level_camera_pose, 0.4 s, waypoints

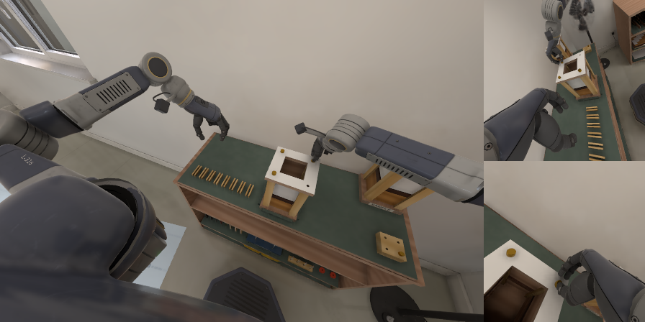R 274 451 402, 0 100 0, 40 0 92, 12, tips 16 37 122, 24 63 125, 6 64 125, -10 40 61, -21 39 56. L -102 367 422, 0 100 0, -100 0 -7, 50, tips 15 -14 125, 24 -79 126, 6 -79 125, -10 -40 66, -21 -39 59. Base. Camera 749, 0 76 65, 100 0 0
R568613350500600500540500592012t500500500i500500500m500500500r500500500l500500500 L474592355500600500400500493050t500500500i500500500m500500500r500500500l500500500 B500500500

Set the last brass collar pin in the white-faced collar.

R573607346501600500540500592033t500487502i500507500m500505500r500499503l500500503 L475592355500600500400500493051m500499500 B500500499
